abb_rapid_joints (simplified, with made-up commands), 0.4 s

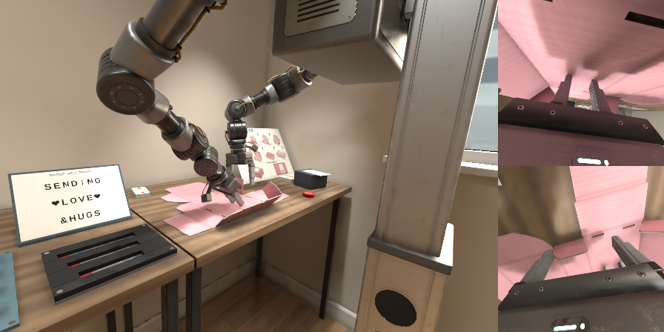R joints 67 11 -105 67 -69 -6 56, 479 -133 56, -16 -1 -99, -99 -1 16, 110. L joints 52 17 -108 81 -20 -6 46, 400 -30 18, -2 -65 -76, 100 -3 1, 34. Torso joints 916. Base. Camera -147 540 299, 65 -74 -19, -75 -66 5
T_ROB_R: MoveAbsJ [66.6,11.3,-105.0,67.4,-68.7,-6.1,55.9], v10, fine, tool0;
T_ROB_R: g_MoveTo 109.8;
T_ROB_L: MoveAbsJ [51.7,17.0,-108.1,80.8,-19.9,-5.5,46.3], v10, fine, tool0;
T_ROB_L: g_MoveTo 33.7;
Set_torso [916.2];
Set_base [0.0,0.0,0.0];

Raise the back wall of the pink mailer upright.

T_ROB_R: MoveAbsJ [67.2,13.6,-103.8,74.2,-70.4,-8.0,59.8], v80, fine, tool0;
T_ROB_L: MoveAbsJ [51.1,16.2,-108.5,79.2,-20.0,-5.7,46.1], v20, fine, tool0;
T_ROB_L: g_MoveTo 34.6;
Set_torso [915.3];
